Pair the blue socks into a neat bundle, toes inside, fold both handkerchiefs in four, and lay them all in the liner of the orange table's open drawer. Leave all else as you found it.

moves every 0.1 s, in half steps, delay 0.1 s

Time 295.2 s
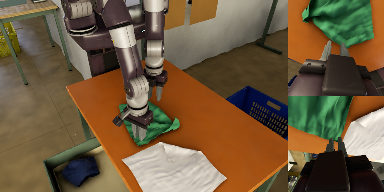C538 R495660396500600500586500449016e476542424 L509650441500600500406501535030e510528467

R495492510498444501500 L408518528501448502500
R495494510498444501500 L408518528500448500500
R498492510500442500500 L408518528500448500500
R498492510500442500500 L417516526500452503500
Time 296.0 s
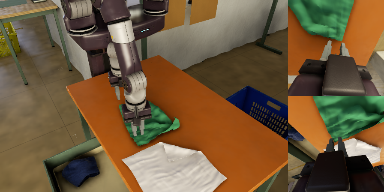C538 R493658398500600500596500527016e475538425 L475657451500600500405500469030e484534472

R501498502 L501498502500500500500
hold
R502508499500500500514 L499508496500498500500
R505526493500496500500 L496524483500496500500
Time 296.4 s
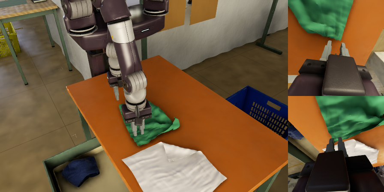C538 R494658398500600500595500530018e475539425 L475657451500600500405500468030e483535471

R506538492500492500500 L496536477500496500500
R505538493 L498538479498496501500
R505532496499496498500 L498534486
R503528500 L499530496
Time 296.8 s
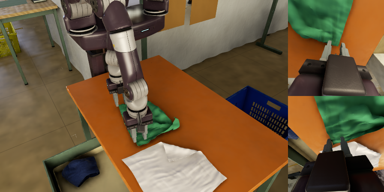C538 R494665397500600501594500534030e476545423 L474664446500600500406500466030e483541469

R500522503 L501524502500500500500
R500516503498500501500 L501518502
R500510503 L501512502
hold
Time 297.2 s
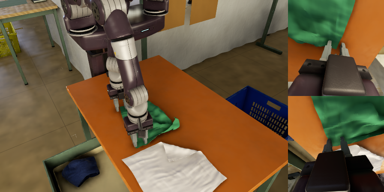C538 R495670396500600500594500535030e477550422 L474669445500600500406500465030e483547467

hold
R500506503502500499495 L500508503498500501495
hold
R500506503500500500495 L500508503498500501495
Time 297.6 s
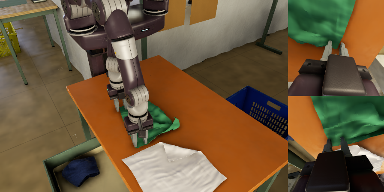C538 R495670396500600500594500535027e477550422 L474669445501600500406501465026e483547467

hold
R500506503500500500495 L498508501501500502495
hold
R500506503500500500495 L500508503498500501495
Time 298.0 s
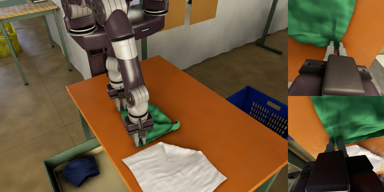C538 R495670396500600500594500535017e477550422 L474669445501600500406501465017e483547467

hold
R500506503502500499496 L500508503500500500496
hold
R500506503500500500497 L500508503500500503497
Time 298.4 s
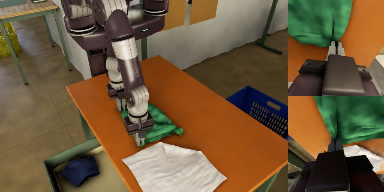C538 R495670396500600500594500535006e477550422 L474669445501600500406501465009e483547467

hold
L503508503500500500497
hold
hold
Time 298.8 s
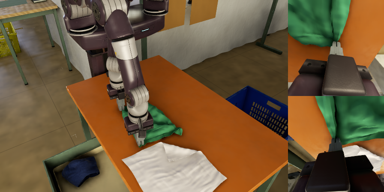C538 R495670396500600500594500535002e477550422 L474669445500600500406500465001e483547467

hold
R495472507500506500500 L504474505500506500500
R491438511500514500500 L508440506500512500504
R484406519499524498500 L513408510498524501500
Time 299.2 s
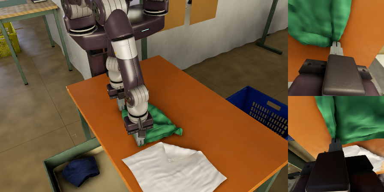C538 R494668397500600501594500534002e477549422 L474668445500600500406500466001e483545468

R473396533500536500500 L521398519500536500500
R464400541500544500500 L528402521500544500500
R461414541501546502500 L531416521502546499500
R461422541503548500500 L532422520502546499500
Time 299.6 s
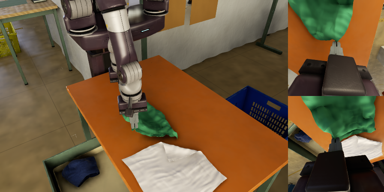C538 R488646403501600499600499507002e470524430 L479646448500600499400499493001e490523475

R461424541503550500500 L534424518502548499500
R458422543501550502500 L534424518500548500500
R458422543501548502500 L534426521502548499500
R458422546501550502500 L534424521502548499500
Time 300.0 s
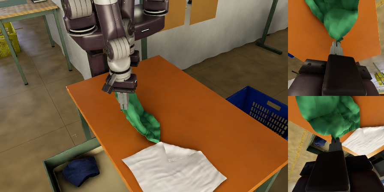C538 R481633410501600499597499476002e464513437 L485632451499600499403500523001e495513481

R456424547501550502500 L534426521502548499500
R452424549501550502500 L538426523500548500500
R447424552503548500500 L540426526500548500500
R444424558503548500500 L546424527502548499500e534448555
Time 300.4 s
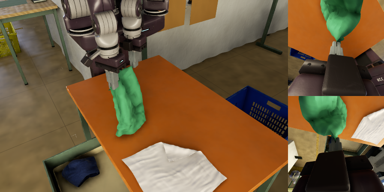C538 R470615420501600499580499440002e452496454 L493615456499600499419500558001e504498495

R444428561501548502500e444452589 L547426528502548499500
R450440553501540502500 L543436526502542499500
R460452542501532502500 L536448524502536499500
R477472525501518502500 L522468513499520498500
